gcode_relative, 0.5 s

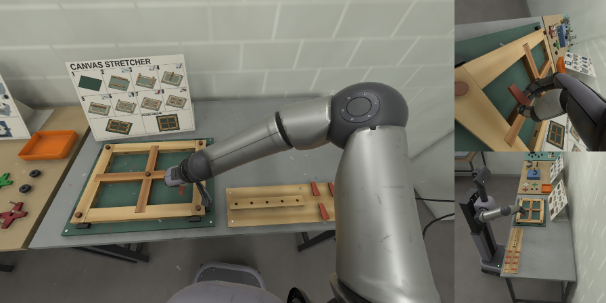R 367 183 64, 34 2 -94, -17 98 -4, 16, tips 13 25 105, 20 54 105, 5 54 105, -8 36 47. Base. Head 7 53. Camera 124 9 580, 59 7 -80, 12 -99 0

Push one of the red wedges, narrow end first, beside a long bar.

G91 G1 X-2.7 Y5.2 Z-25.8 A-0.2 B0.1 C1.7 S1.4
